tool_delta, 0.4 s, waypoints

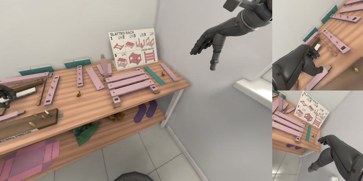R 257 175 352, 0 100 0, -17 0 99, 96, tips 15 -12 123, 21 106 124, 4 106 125, -13 107 122, -28 104 102. L -598 392 298, -5 100 8, 27 9 -96, 39, tips 15 -20 124, 21 -74 125, 4 -74 125, -13 -74 122, -28 -76 109. Base. Camera 1263, 2 71 70, 100 -3 0

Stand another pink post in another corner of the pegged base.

R500500500 L403532517482520477499t500500500i500500500m500500500r500500500l500500500 B500500500
